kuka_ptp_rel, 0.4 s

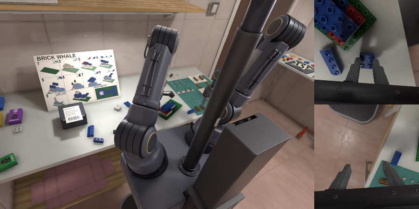R joints -11 -1 -42 141 -33 33 61, 230 -330 921, 0 0 -100, 90 43 0, 66. L joints -53 61 -21 103 6 32 98, 374 -56 835, 0 0 -100, -90 44 0, 25. Torso joints 537. Base. Camera -280 375 1551, 64 -44 -63, -47 -87 13

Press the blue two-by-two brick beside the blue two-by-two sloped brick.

R: PTP_REL {A1 0.02, A2 0.08, A3 -0.03, A4 -0.04, A5 0.09, A6 -0.04, A7 -0.11}
L: PTP_REL {A1 -6.80, A2 -3.69, A3 -5.00, A4 -5.85, A5 4.20, A6 11.49, A7 12.77}
L: GRIP(11.5)
